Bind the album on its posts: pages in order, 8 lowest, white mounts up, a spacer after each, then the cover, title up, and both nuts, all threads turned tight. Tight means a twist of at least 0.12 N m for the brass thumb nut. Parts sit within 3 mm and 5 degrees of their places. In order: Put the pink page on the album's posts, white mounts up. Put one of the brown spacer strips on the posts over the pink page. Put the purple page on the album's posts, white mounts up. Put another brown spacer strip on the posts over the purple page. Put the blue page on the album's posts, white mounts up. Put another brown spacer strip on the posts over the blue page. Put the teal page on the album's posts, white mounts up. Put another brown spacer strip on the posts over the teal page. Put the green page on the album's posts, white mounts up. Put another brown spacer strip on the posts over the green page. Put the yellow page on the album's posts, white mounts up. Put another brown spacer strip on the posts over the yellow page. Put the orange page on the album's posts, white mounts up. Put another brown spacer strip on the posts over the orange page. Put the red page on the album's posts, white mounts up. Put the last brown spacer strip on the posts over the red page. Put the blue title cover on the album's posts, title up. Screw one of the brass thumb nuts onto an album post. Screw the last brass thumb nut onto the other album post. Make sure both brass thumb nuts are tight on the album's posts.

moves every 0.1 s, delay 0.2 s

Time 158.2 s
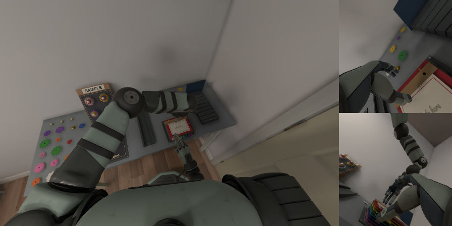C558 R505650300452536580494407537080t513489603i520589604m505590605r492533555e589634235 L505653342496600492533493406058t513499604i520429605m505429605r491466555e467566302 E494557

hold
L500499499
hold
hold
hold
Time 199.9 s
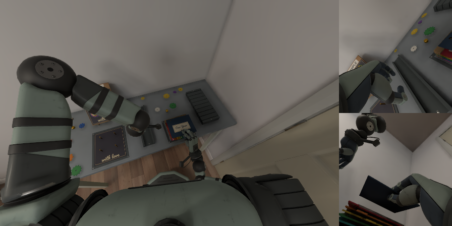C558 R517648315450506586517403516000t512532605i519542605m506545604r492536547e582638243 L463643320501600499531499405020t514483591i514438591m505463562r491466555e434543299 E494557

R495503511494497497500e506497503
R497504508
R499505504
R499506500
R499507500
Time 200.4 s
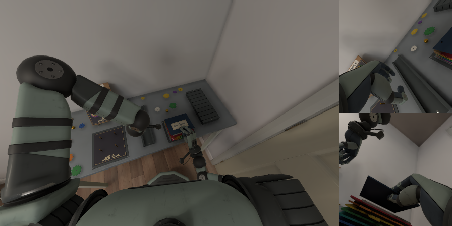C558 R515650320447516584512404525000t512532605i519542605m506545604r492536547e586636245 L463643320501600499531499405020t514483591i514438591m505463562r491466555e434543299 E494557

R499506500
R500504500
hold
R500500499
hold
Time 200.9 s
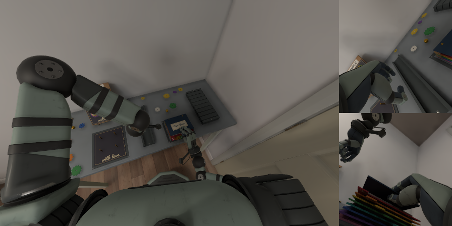C558 R515653320447515584512404525000t512532605i519542605m506545604r492536547e583637245 L463643320501600499531499405020t514483591i514438591m505463562r491466555e434543299 E494557

hold
R499503499498500499500t502507498i500499500m500498499
R499505498497500499500t500499500i500501500m500499500
R500505498497500499500m500501500
Rt500499500
Rt500498500i500501501m500501500
R500502499i500502501m500501500
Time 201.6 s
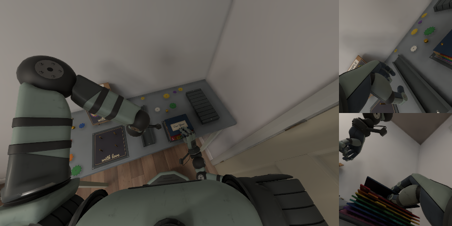C558 R515654320447519583511405528000t512532605i519543606m506547605r492536547e584637245 L463643320501600499531499405020t514483591i514438591m505463562r491466555e434543300 E494557

R501502495t500493500i500506500m500505500
R503502490t500488500i500513500m500509500r500499504
R505503483t500486500i500511497m499509499
R507504478t499485501i500509498m499504500r500499504
R507501476499500499500t498486501i501502499m500499500r500499504
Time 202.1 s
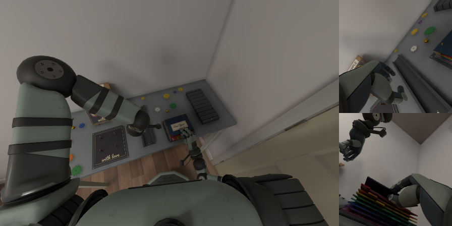C558 R516654318448519583511405529008t514532603i519551607m506554605r492535549e585637244 L463643320501600499532499405020t514483591i514438591m505463562r491466555e434543299 E494557

R506494479498500499500t499490501i501498501m500497501r500499504
R504484486493500498500t500502500e522486494
R502477494487500496500t500501500i500504500m500504500e529480499
R496479506485500493500m500506500r500500501
R490486517484499491500m500505500
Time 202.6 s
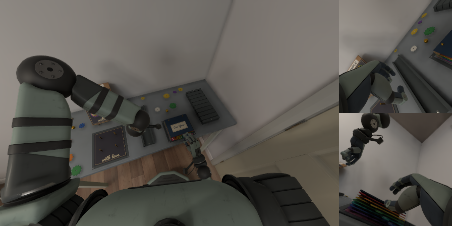C558 R519652309448527581509407536022t512519604i520554606m505554605r492534555e591633239 L463643320501600499531499405020t514483591i514438591m505463562r491466555e434543299 E494557

R485492527484499489500
R484495533483499488500i500501500
R483498535483499488500
R483499535483499488500e491503529
R483499534484499489500
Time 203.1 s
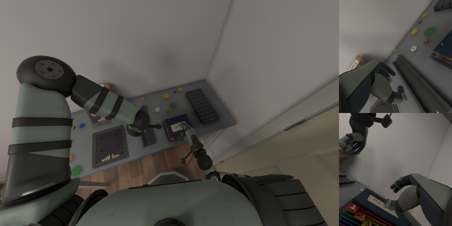C558 R513647321455558568493422562027t512519604i520559605m505560605r492534555e598628248 L463643321501600499532499405020t514483591i514438591m505463562r491466555e434543299 E494557

R483499533484499489500
R482500534483499488500
R482502534483500488500e483494542
R484503532484500489500
R486504528486500490500e483489537
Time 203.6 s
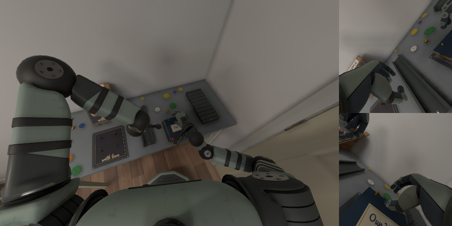C558 R504648338469583546477446581028t512519604i520560605m505560605r492534555e592628266 L463643320501600499531499405020t514483591i514438591m505463562r491466555e434543299 E494557

R487504528486500490500e475493533
R487506529486500490500e461502528
R486510528485499490500e453502528
R485516527484499489500e450493532
R486518523484499490500e455484533
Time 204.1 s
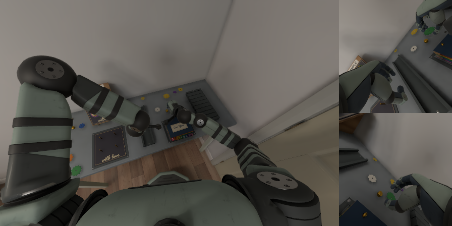C558 R498651354485596523471473592028t512519604i520560605m505560605r492534555e579625284 L463643320501600499531499405020t514483591i514438591m505463562r491466555e434543299 E494557

R490518515487498491500e467482527
R495515507491498494500e480485518
R499508502
R501501499499500499500
hold
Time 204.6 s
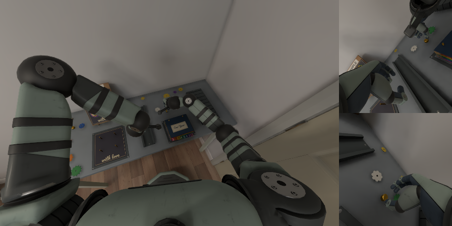C558 R493660362499600501467499594028t512519604i520560605m505560605r492534555e561619297 L463643320501600499532499405020t514483591i514438591m505463562r491466555e435543299 E494557

hold
Li500499501
Lt500503505i500495507m500500507
R500500499 Lt500512512i501485513m499494524
Lt502522512i505478511m499472538
Lt500522507i505481505m500451534
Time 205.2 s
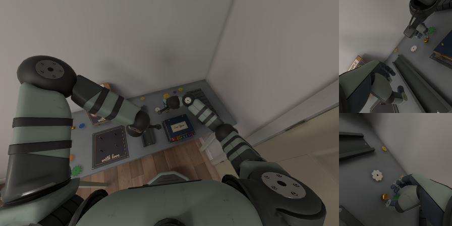C558 R494660362500600501467499594028t512519604i520560605m505560605r492534555e560618298 L463643320501600499531499405021t514483592i513436594m505464564r491466555e434543299 E494557

Lt499516501i505491501m501458518
Lt498508499i503495499m501471504
hold
hold
Lm500498500
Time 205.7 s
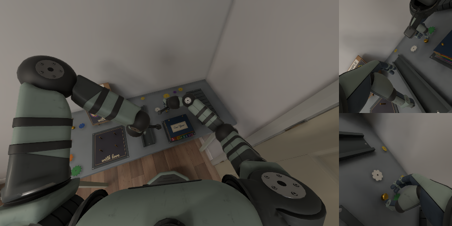C558 R493660362500600501467499594028t512519604i520560605m505560605r492534555e560618298 L463643320501600499531499405081t513509603i519413605m505416605r491466555e434543299 E494557

hold
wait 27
R500503499 L501499498501502499500t500491501i500508501m500504500
R500508499e502496503 L503499497502504497500t500490501i500510501m500505500
R500512499e503495504 L505499495503507495500t500491501m500505500
R500514499e502496503 L506499494504510494500t500493500i500507500m500506500
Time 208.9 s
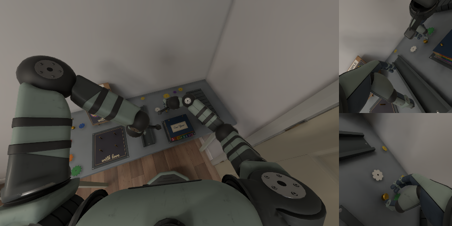C558 R493661362500600501467499594028t512519604i520560605m505560605r492534555e560618298 L463643320502600500530499405080t513506604i520415605m505413605r491466555e434543299 E494557

R500511498 L507499493504511493500t500493500i500507500m500506500
R500505499500500500500i500498500m500498500 L507499493503511492500t500493500i500507500m500505500
R500501499t500504501i500495500m500495500 L508499493503510492500t500493500i500507500m500505500
R500500499i500495500m500495500 L508498494504510492500t500493500i500506500m500505500
Rt500504500i500495500m500495500 L508499494504511492500i500506500m500505500
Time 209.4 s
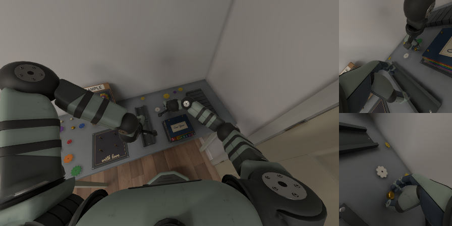C558 R493666363500600501467499594027t512519604i520559605m505559605r492534555e562617298 L467642317514599504513503401058t513494604i520427605m505421605r491466555e424545297 E494557

Rt500505500i500494500m500495500 L507499494503511493500t500495500i500505500m500505500
Rt500505500i500495500m500495500 L507499494503511493500t500496500i500505500m500505500
Rt500505500i500494500m500495500 L508498494504511492500t500496500i500505500m500505500e452534472
R501498499t500502499i500499499m500499499 L508499494504511492500t500497500i500505500m500505500e457536470
R500496499t501508498i499497499m500497498r500500499 L508499494504512492500t500497500i500504500m500505500
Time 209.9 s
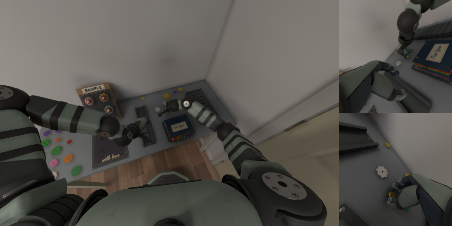C558 R494667362500600501467499594014t513525605i520551606m505552606r492534555e562617298 L472642315529596506495508400042t513487604i520436605m505429605r491466555e403554290 E494557

R500489499t501514496i499495498m499494497r500500497e498494505 L509499495504512492500t500497500i500504500m500505500
R501481499t502517494i498492497m499492496e499489509 L509499495505511492500t500497500i500504500m500505500
R501478499e499486511 L508499495505511493500t500497500i500504500m500505500
R501481499t501515495i498491497m500492497r500500498e499486510 L508499495504511493500t500497500i500504500m500505500
R500489499r500500498e498490507 L508499495504511492500t500497500i500504500m500505500
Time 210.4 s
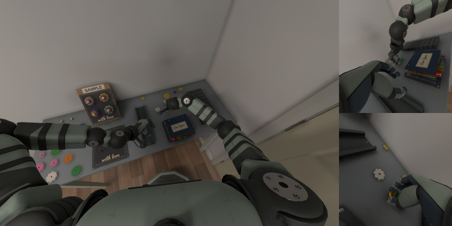C558 R494661362500600501467499594010t513527604i520550605m505551605r492534553e562615300 L476641313544590506478517404031t513482604i520442605m505436605r491466555e387569277 E494557

Rr500500498 L509500494504510492500t500497500i500504500m500505500
R501499499 L511500493503509493500t500496500i500504500m500505500
Rt500515495r500500498 L515500491503508494500i500504500m500505500
L523503487502505497500t500496500i500504500m500505500
L528506484501502499500t500496500i500504500m500505500
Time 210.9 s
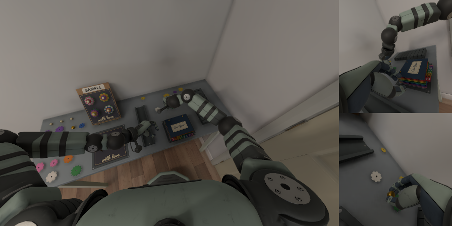C558 R494657362500600501467499594010t513527604i520550605m505550605r492534550e562611303 L481640310556583503465527410020t513478604i520448605m505444605r491466555e384576272 E494557

Rr500501498 L525508486500501500500t500496500i500504500m500505500
L517510490t500496500i500504500m500505500
L508506495t499496500i500504500m500505500
L503502497t499496500i500505500m500505500
Rr500501499 Lt500496500m500505500
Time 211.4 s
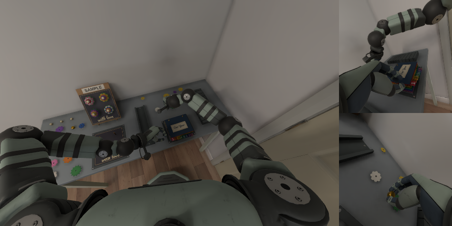C558 R494657362500600501467499594010t512527604i520550605m505551605r492535548e562611303 L491644304557582502462529412007t513472604i520454605m505451605r491466555e389583279 E494557

Lt500496500m500505500
Lt500496500
Lt500496500
R501500499 L501500500t500498500
Lt501495498i499503499m500503498
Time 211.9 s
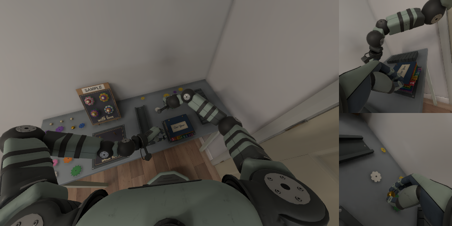C558 R494657362500600501467499594010t512527604i520550605m505551605r492536547e562611303 L492644304557582502462529412000t513467605i520458605m505458606r491466555e390584279 E494557

R502499499 Lt501489496i498506498m500506497r500500498
Lm500505497
R501499499 Lt500497499i499502499m500501499r500500498
Lr500500498
R503498497500498500500 L501500500r500500498
R507494494500494500500 L502500501
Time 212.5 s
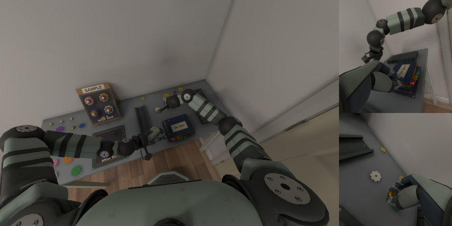C558 R494658362500600501467499594010t512527604i520550605m505551605r492536547e563611303 L492645304557582502462529412000t513465604i520459605m506459605r491466553e390584279 E494557

R514490490500489500500e520491501 L504499506r500499499
R520487485500485500500e529487500 L508498514
R524486483500482500500 L512499525
R525486482500481500500e533486495 L516501534500499499500e519496519
R525486482500480500500e533483495 L519503541e524498521
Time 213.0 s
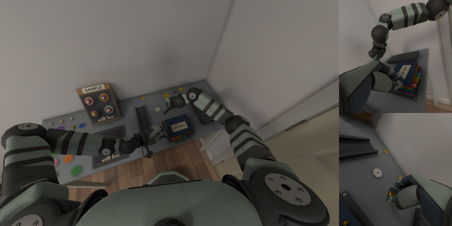C558 R499654359500600501454499589010t512527604i520550605m505551605r492536547e571608303 L494645307557582502462529412000t513465604i520458605m505459605r491465551e392583282 E494557

R524487481499480500500 L521507545e528502522
R524489481499481500500 L518511541e527504519
R525491482500481500500 L513515528e522509513
R521496484500482500500 L507515515501499499500e514510507
R514500488500485500500 L502511505e507510502
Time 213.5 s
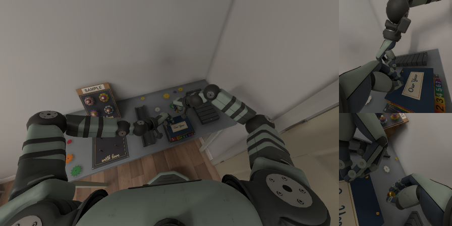C558 R511648349500600500426500567010t512527604i520550605m505551605r492536547e587602298 L503648328558581502463529412000t513465604i520458605m505459605r491465551e404583292 E494557

R506502493500486500500 L499509500500500500500
R503502496499485500500 L499508499
R501501498499478500500 L499508499
R500501499500466500500 L499506499
R499500499500457500500e478474526 L499506498
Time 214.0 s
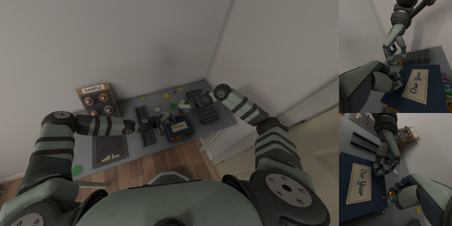C558 R518648345500600500410499543010t512527604i520550605m505551605r492536547e593599295 L505654332559581503463529412000t513465604i520458605m505459605r491465551e408587294 E494557

R499500500499452500500e468461532
R500499501500457500500e464459531
R500498501500468500500
R501499499500477500500
R500500498500480500500t499515495
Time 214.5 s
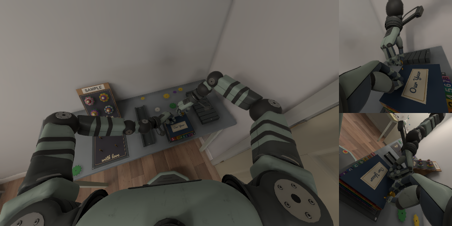C558 R518649345500600500404500473010t512527604i520550605m505551605r492536547e582585308 L505655333559581503464530412000t513465604i520458605m505459604r491465551e409588294 E494557

R499500498500480500500e468481510
R498499499500480500500
R499499500500480500500
R500500499500479500500
R501500498500478500500t502515495
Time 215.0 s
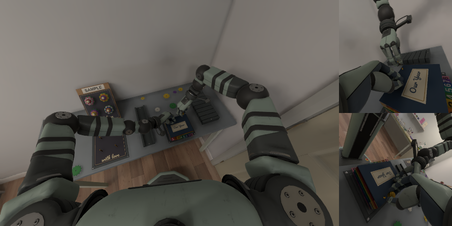C558 R518648345500600500421500439010t511527604i520549605m505551605r492536547e567575314 L505654333559581503464530412000t513465604i520458605m505459604r491465551e409588294 E494557

R502500498500478500500
R502500499500477500500
R501501499500477500500
R501500499500484500500
R501500499500493500500
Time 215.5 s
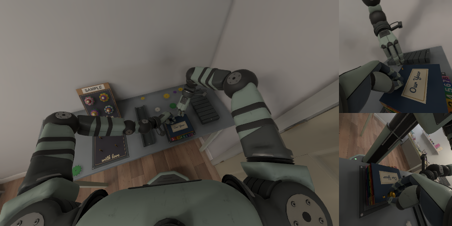C558 R519648345499600500451500413010t511527604i520549605m505551605r492536547e551563315 L505654333559581503464530412000t513465604i520458605m505459604r491465551e409588294 E494557

hold
Rt503515495
hold
hold
R501503499
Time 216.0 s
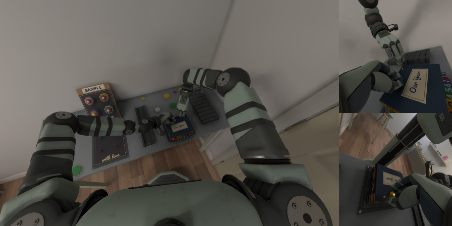C558 R519648345499600500465500406010t511527604i520549605m505551605r492536547e546562315 L505654333559581503464530412000t513465604i520458605m505459604r491465551e409588294 E494557

R503506499
R503509499501500499500
R502511499
R500510499
R500507500500501500500e500505501
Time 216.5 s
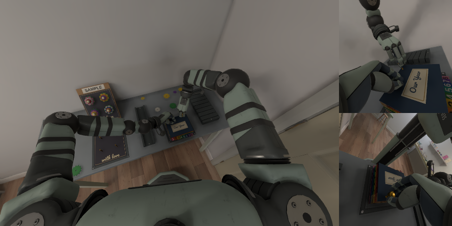C558 R520650345500600500464500407010t512527604i520549605m505551605r492536547e546563315 L505654333559581503464530412000t513465604i520458605m505459604r491465551e409588294 E494557

R500505500500503500500
R501503499500507500500
R501502499501520500500
R501502498501536500500e545495498
R501502498500548500500
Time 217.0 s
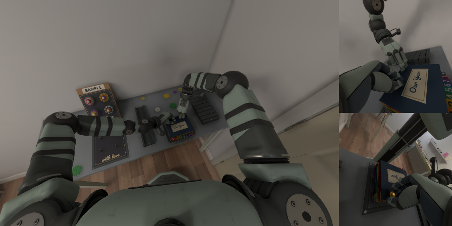C558 R520654346501600500460501408010t511527604i520549605m505551605r492536547e547565316 L505655333559581503464530412000t513465604i520458605m506459604r491465551e409588294 E494557

R500502498500555501500
R500502498500556500500t505516495
R500502498500555500500
R500502498499553500500e545513481
R500502498499552500500
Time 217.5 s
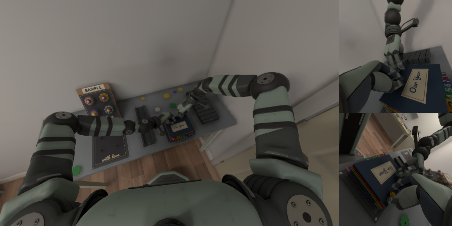C558 R519654345501600501406501466010t510527604i520548605m505551605r492536547e576564311 L505655333559581503464530412000t513465604i520458605m505459604r491465551e408588294 E494557

R500502498500548500500
R500502498500545500500
R500501498500542500500e504507498
R500502498500539500500
R500502498500536500500
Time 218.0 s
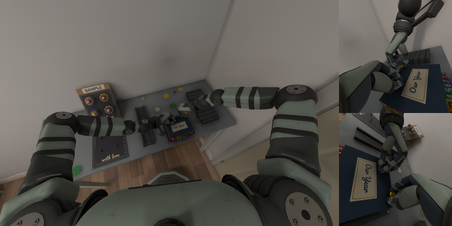C558 R518655345500600500414500551010t511526604i519548605m505551605r492536547e591568304 L505655333559581503464530412000t513465604i520458605m505459604r491465551e409588294 E494557

R500501498500534499500
R500501498499533499500t505515495m500490495e477503513
R500502498500532499500
R500502499500532500500
R500501499500533499500
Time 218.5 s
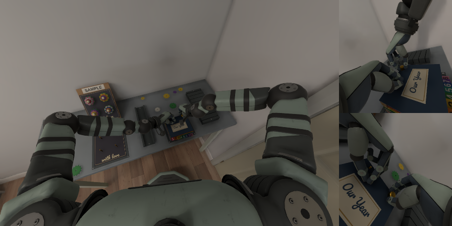C558 R518655345500600499462500593010t511527604i520548605m505552606r492536547e586569307 L505655333559581503464530412000t513465604i520458605m505459604r491465551e409588294 E494557

R500501498499533499500
R500502498499533499500e446492512
R501502498499536499500t506514495i499495498m498488495e438483509
R502502498499539499500t504515495i499495498m498488496e434481504
R503502498499544499500e434482497
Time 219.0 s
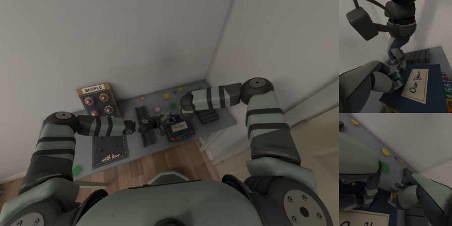C558 R518655345499600499519501598010t510528604i519547605m507555606r492536547e565569314 L505655333559581503464530412000t513465604i520458605m505459604r491465551e409588294 E494557

R505502497499549498500e437488492
R507502496498553498500t500509497e440495488
R508502494498554499500e448504487
R507501491498547499500i500497499m496487495e460509488
R506501488497535499500i500496499m496488495e472513491
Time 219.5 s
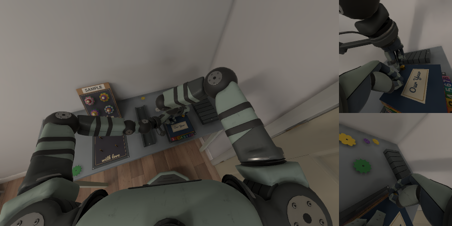C558 R518654347499600501583500556001t514536602i519544603m509555607r492536547e534560312 L506654332560580503463530412000t513465604i520458605m506458604r491465551e410588293 E494557

R505501486497520499500t501506498i500495499e485511495
R504501485e493508498 Lt501491497i499505498m499503500
Rm496490496 Lt501486494i498507497m499505498r500500499
Rt500498501i499499500m496493498r499501499 Lt502485494i498507497m499506498r500499498
Rt500495501i499500500m496495498r500500501
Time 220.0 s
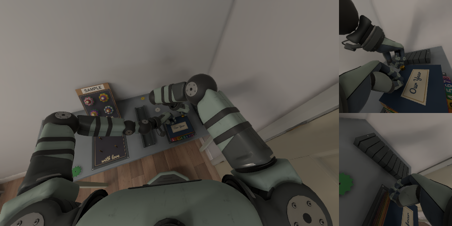C558 R518654348499600503600501509000t513538602i520544604m509551606r492536547e522562307 L506654331560580503464530412000t513465604i520459605m505460603r491465551e409587292 E494557

R501498497500500500500t500496501i500499500m496495498r500499502 L501499498500500500500i498507497r500499498
R502498497m496494498r500499503 L501498497r500500498
Rr500499503 L501499497r500500498
hold
hold
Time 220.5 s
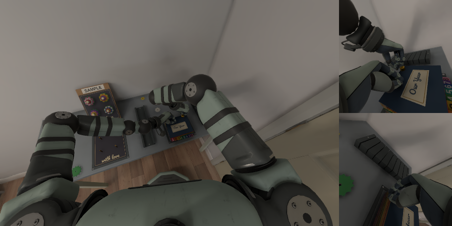C558 R518654349499600505600501509000t513534603i520544605m506548606r492535548e521562308 L506654332560580503464530412000t513463603i520459605m504461604r491464548e409587293 E494557

Rt500504499i499498499m499495497r500500501 Lt501493497i499505498m500503499r500499499
Rt501509497i499496498m499493496r500500499 Lt500500499i500501500m500499501
Rt501511496i499495498m499492496 Lr500501501
Rt501509497m499493497r500501498 Lr500502503
Rt500499501i500499500m499498499r500501498
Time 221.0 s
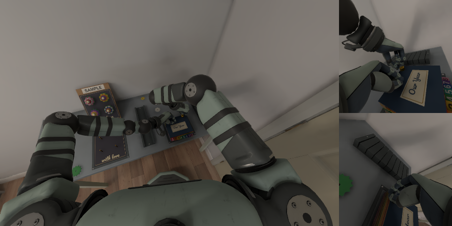C558 R518654349499600504600501509000t513536602i519543604m506546605r492535550e521563308 L506654332560580503464530412000t513464604i521459605m504461604r491463546e409587293 E494557

Rt500495502i500501501m499500500r500500499 Lr500501503
Rt500491502i500506501m500504500r500499502
Rt500486502i500512501m500510500r500498505
Rt500486501i500514500m500512500r500498506 Li499502499
Rm500510500r500500505
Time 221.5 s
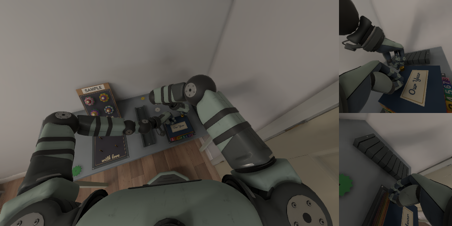C558 R518654349499600504600501509000t513534603i520545605m506547605r492535548e521563308 L505654332560580503464530412000t513465603i520459605m504461604r491465550e409587293 E494557

Rm499505500r500500503
Lt500497500
Rt500499500 Lm501500500
Re496499498
Lt500497499
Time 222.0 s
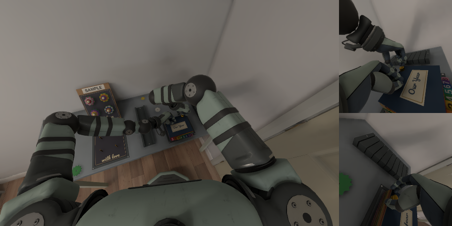C558 R518654349499600503600501509026t512520604i520559605m505560605r492534555e521563309 L505654332560580503464530412000t513465603i520459605m504460604r491465550e409588294 E494557

R501498498
hold
R501499497
R502499495499500500500
R502499492498499500500
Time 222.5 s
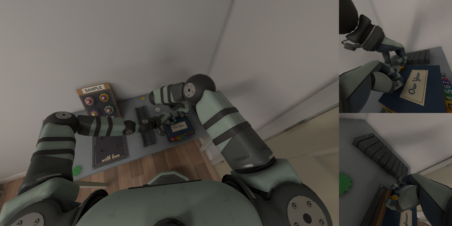C558 R518654349499600503600501509027t512520604i520559605m505560605r492534555e520562308 L506654332560580503464530412000t513465604i520459605m505459605r491465550e409588294 E494557

R502500490498498499500
R503500491498491499500
R502499494499477500500
R502499497500463500500
R501499498500454500500
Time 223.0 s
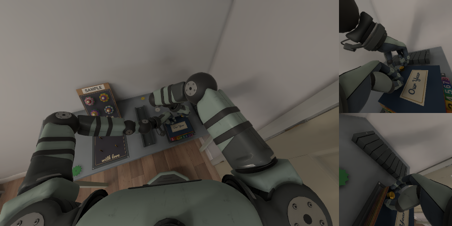C558 R519654345500600500599500514027t512520604i520559605m505560605r492534555e521560308 L506654332560580503464530412000t513465604i520459605m505459605r491465550e409588294 E494557

R501499498500451500500
R501498499500453501500
R501499499500457501500e524483502
R501499500500461501500
R500499499501464501500
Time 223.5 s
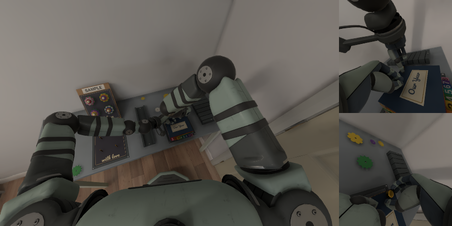C558 R519654345500600500561500579027t512520604i520559605m505560605r492534555e528547308 L505654332560580503464530412000t513465604i520459605m505459605r491465550e409588294 E494557

R500498499501466501500
R501499499500468500500
R501499500500470500500
R500499499500471500500
R500499499500471500500
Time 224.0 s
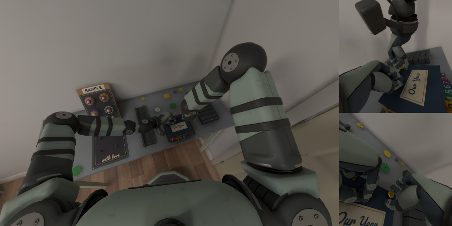C558 R519653345500600500501500600027t512520604i520559605m505560605r492534555e542541309 L505654332560580503464530412000t513465604i520459605m505459605r491465550e409588294 E494557

R500499499500470500500
R499499499500469501500
R499498499500467501500
R499499499500466501500
R500499500501465500500
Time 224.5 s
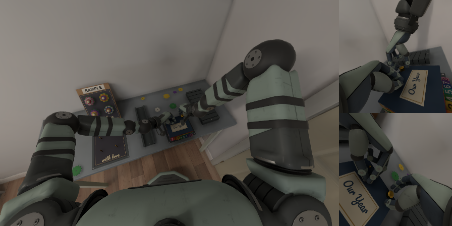C558 R519653345500600500450500587027t512520604i520559605m505560605r492534555e555540309 L505654332560580503464530412000t513465604i520459605m505459605r491465550e409588294 E494557

R500499499500463500500
R499499498500460500500
R499500498500456501500 Lt500498499
R500500499500453501500
R500500499500450500500
